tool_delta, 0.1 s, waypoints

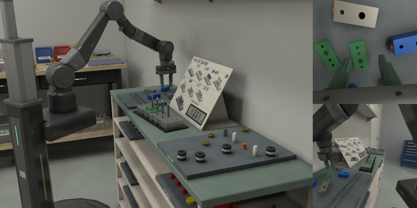R 45 468 1997, 0 100 -1, -90 -1 -44, 44. Base. Camera 548, -1 28 96, 100 3 0

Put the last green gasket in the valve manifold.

R484486510501499490500 B500500500
